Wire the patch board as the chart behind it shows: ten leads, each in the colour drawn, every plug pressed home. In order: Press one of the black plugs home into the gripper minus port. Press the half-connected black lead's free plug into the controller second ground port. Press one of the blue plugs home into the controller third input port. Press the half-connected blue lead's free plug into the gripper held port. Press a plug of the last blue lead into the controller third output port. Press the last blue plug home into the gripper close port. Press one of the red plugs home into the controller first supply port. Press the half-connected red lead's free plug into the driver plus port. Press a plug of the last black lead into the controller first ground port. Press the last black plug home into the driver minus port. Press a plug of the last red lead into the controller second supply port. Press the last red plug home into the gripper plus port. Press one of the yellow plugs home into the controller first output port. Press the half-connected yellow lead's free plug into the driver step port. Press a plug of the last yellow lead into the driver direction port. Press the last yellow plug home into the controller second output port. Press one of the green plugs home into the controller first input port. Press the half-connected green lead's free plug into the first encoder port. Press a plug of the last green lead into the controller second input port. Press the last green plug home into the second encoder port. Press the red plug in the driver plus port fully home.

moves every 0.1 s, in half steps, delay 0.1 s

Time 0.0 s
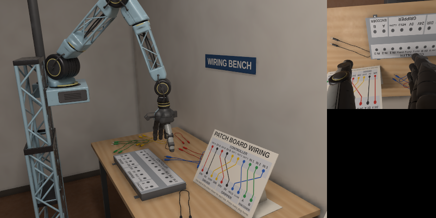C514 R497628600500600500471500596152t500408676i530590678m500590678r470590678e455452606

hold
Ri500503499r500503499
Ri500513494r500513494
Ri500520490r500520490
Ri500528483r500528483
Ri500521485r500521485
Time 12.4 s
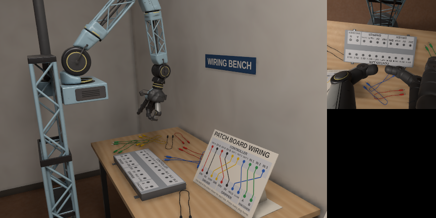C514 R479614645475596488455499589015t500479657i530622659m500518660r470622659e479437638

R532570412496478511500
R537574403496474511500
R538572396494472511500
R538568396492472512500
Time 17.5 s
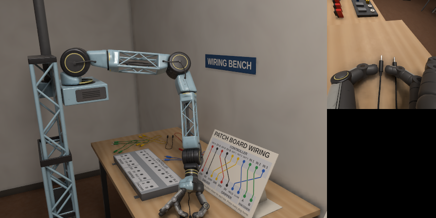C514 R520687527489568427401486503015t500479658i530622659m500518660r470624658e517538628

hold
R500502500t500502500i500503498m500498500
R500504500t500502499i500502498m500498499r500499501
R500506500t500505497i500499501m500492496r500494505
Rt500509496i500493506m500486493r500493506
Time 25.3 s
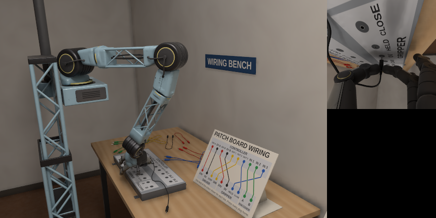C514 R457672628496570572401504491004t500485659i530595676m500512660r470594676e508521558

R500510500t500518488m500473481
R500510500t500512492m500481488
Rt500503498m500495497r500499500
R498502501t500499500m500501500
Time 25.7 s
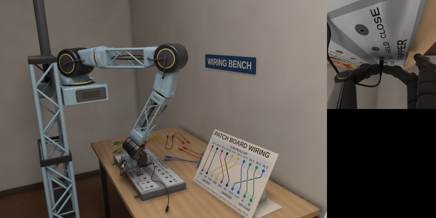C514 R457673628497570572401504491004t500485659i530595677m500513660r470595676e508522558

R499502503
R500502504t500498500
R499502507t500498500m500502500
R497502508t500495500i500502499m500504500r500502499
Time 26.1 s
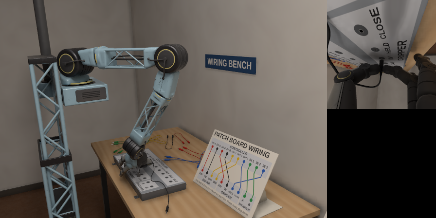C514 R457673628496570572401504491005t500484658i530595677m500513660r470594676e508523559

R498502510t500494500i500513493m500505500r500513493
R500502509t500501500i500529480m500497500r500531481
R500502504t500502500i500526482m500495500
R500502500
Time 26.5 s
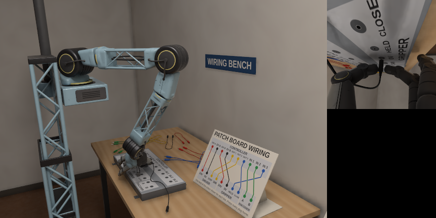C514 R457674630496570572401504491013t500480659i530608670m500517660r470608669e508524559

R500502500t500503499m500498499
R500504500t500510495i500497502m500487492r500498502
R500506500t500516490i500493506m500477484r500494505
R500510500t500519488i500492506m500472480r500492506
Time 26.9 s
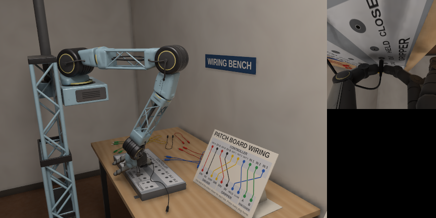C514 R457674630496570572401504491007t500483658i530623658m500513660r470624658e508524560

R500512500i500492506m500473481r500492506
R502516499t500517490i500492506m500473482r500492506
R501520497i500492505r500492505
R499522498i500492505r500492505
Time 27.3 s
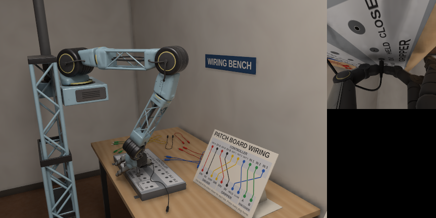C514 R457675630496570572401504491005t500484656i530613666m500513659r470614665e508525560

R499524498i500492505r500492505
R499522498i500492505r500492505
R498520496i500492505m500473483r500492505
Ri500492504r500493504
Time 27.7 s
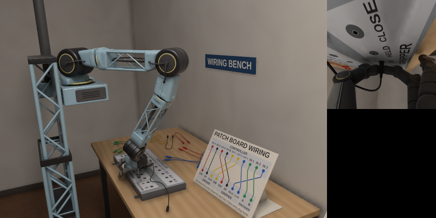C514 R457677630496570572401504491005t500484656i530604672m500513658r470604672e509527560

R500500500
R501500497
Ri500498501r500498500
hold
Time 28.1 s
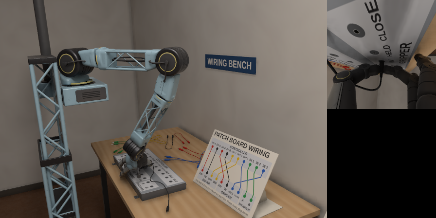C514 R457676630496570571401504491005t500485656i530596676m500513659r470598675e509526560

Rr500498501
hold
hold
R500500500500500500500
hold
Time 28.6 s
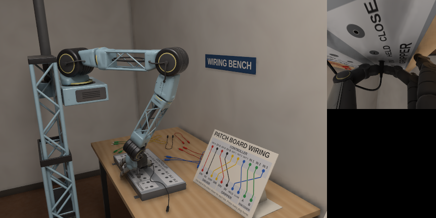C514 R457676630496570572401504491005t500485656i530595676m500513659r470595676e509526560

hold
hold
hold
R499502498t500512493i500506497m500478486r500506497
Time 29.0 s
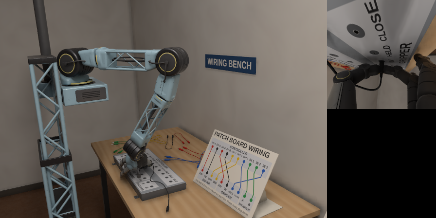C514 R457676630496570572401504491005t500485656i530595676m500513659r470595676e509526560

Rt500503498i500517491m500492495r500516491
Rt500496501i500521487m500503500r500524485
Rt500495502i500519488m500506501r500521486
Rt500495502i500514489m500506501r500514489
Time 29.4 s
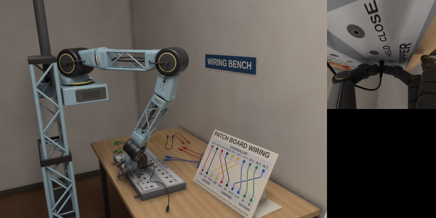C514 R457676630496570571401504491009t500482657i530612667m500515659r470614666e509526560

Ri500510492r500507494
Rt500499500m500501500r500504496
hold
Rm500499500
R499500498r500504496
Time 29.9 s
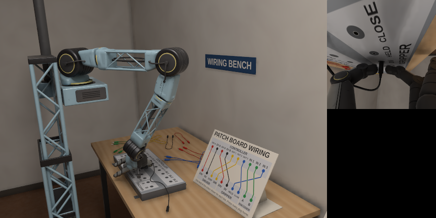C514 R457677630496570572401504491017t500479658i530625657m500519660r470622660e509526560

R500488489
R504470479
R510444472494500502500
R515424469486500504500
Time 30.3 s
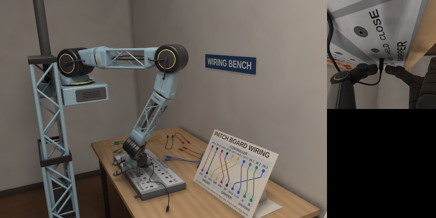C514 R458670626496571571400503491016t500479658i530625657m500518660r470622660e508518560

R521422469478500505500
R525432467469500505500
R529442466463500505500
R535448461459500505500e489378594
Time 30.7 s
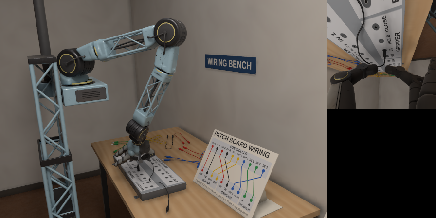C514 R462657619494582557400499491016t500479658i530625657m500518660r470622660e508498568

R552458438454502509500e477380582
R567468414451504513500e468392557
R560480422460502509500e473428529
R539490448476500504500e484462513
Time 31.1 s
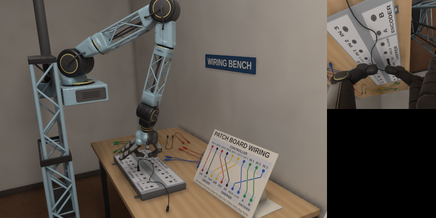C514 R473649605489595529401490495016t500479658i530625657m500518660r470622660e504473583

R521496469485502505500
R519498474485502505500
R520496472486500502500
R519496472486500502500
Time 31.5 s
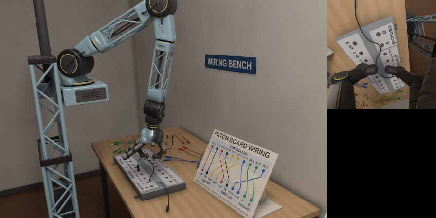C514 R478648596486598517401487498016t500479658i530625657m500518660r470622660e500466583

R519498472486502504500e477494438
R522498464482502503500e473498412
R535496435467502504500e485496461
R542498412450502504500e513500540
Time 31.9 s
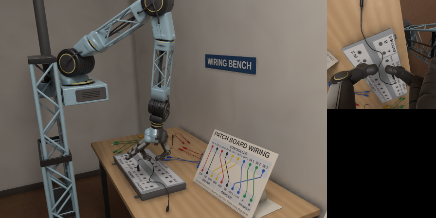C514 R483647586484599502401484501016t500479658i530625657m500518660r470622660e496465571

R548504405438502503500e536516589
R548512399434500504500e550542605
R545522393434500504500e557568602
R541532399439500505500e559592590
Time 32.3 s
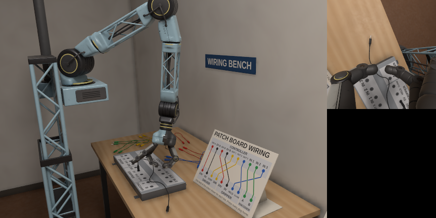C514 R491649567480592466402482509016t500479658i530625657m500518660r470622660e502469583

R530556419451500502500e556614569
R521580438465500500500
R510598457478498499500
R501602478488498497500
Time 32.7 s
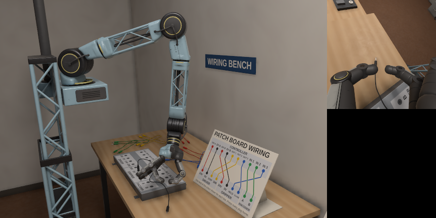C514 R497662551478577440403484515016t500479658i530625657m500518660r470622660e513490595

R497590493e520602520
R497572497497498497500e512578512
R497550497e507554506
R498532501
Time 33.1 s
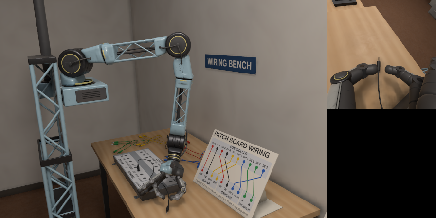C514 R496679548479575437402486515016t500479658i530625657m500518660r470622660e518511599

R501514502
R498506501
hold
hold
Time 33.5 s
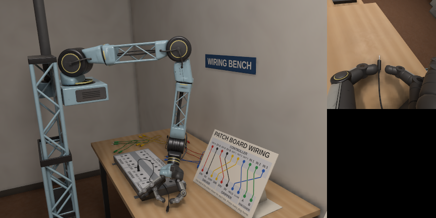C514 R496682549480575437402486515016t500479658i530625657m500518660r470622660e518516599

hold
R501500497
R501502493500498500500
R500504491500496500500
R501508493
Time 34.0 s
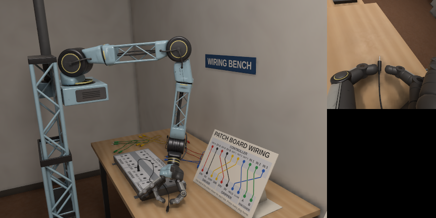C514 R496682547480575436402486514016t500479658i530625657m500518660r470622660e518517599

R501510497
R500510500
R500512500
R500512500
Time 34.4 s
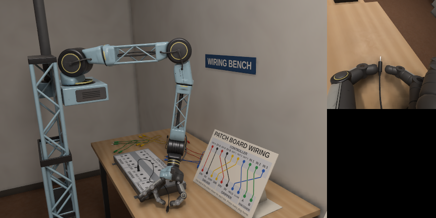C514 R497684547481575436402486513016t500479658i530625657m500518660r470622660e518518599

R500512500
R500512500
R500512500
R500512500
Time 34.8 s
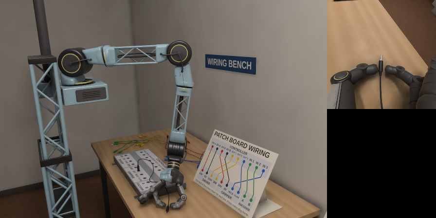C514 R497687547481575436402486513016t500479658i530625657m500518660r470622660e519521599

R500512500
R498498501t500500501
hold
hold
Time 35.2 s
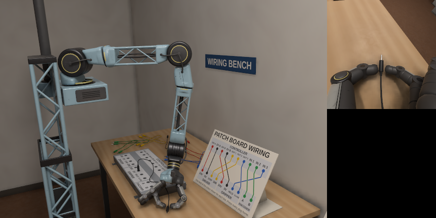C514 R497687547481575436402486513015t500479658i530625657m500518660r470622660e519522600

hold
R500500500
hold
Rt500502500m500498500r500503497
R500504500i500499501m500497499r500502498
Rt500504498i500496503m500493497r500499500
R498504501t500507497i500493506m500488494r500497503
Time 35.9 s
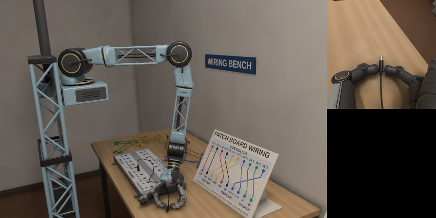C514 R497688547481575436402486513012t500481657i530625657m500516660r470621660e519522600

Rt500511495i500493506m500484491r500495504
Ri500492506m500486492r500494505
R500500500t500511495i500492506m500485492r500492506
R500494500i500492506r500492506
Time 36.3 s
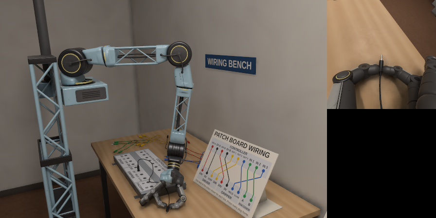C514 R497688547481575436402486513005t500483657i530615665m500512658r470617664e519522600

R500484500t500512494i500492505m500484492r500493505
R502468499i500492505m500483491
R500458500r500497502
R500456500t500508496i500493504m500488494r500498501
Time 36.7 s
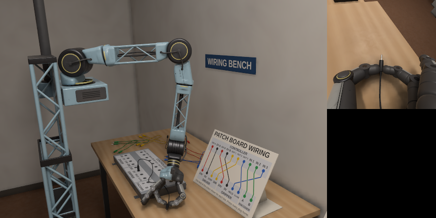C514 R497683547481575437402486513004t500484658i530606671m500512659r470609670e518519600

R499462498t500505497m500492496r500497501e497460497
R502478499500500500500r500498501e497480493
Ri500497501r500496502
Rr500494503
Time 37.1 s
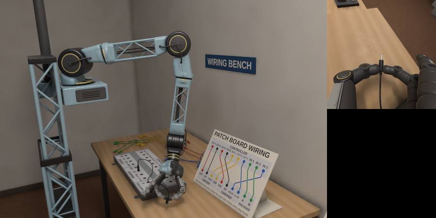C514 R497677547481575437402486513004t500484658i530600674m500512659r470606671e518511600

R500500500
R498494501t500507496i500497501m500490494r500496502
R499476503502498499500t500508495m500488493r500496502
R499450507504494498500i500497501r500496502
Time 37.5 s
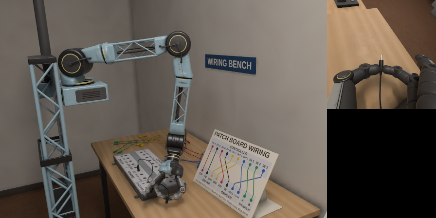C514 R497676547481575437402486513004t500484658i530597675m500512659r470600674e518511600

R498416512506488499500t500509495m500487493e484408509
R496398521510480502500r500497501e475384509
R493402540514464507500t500510494m500485492e470386522
R491424560516450513500t500512493m500483490e470406532
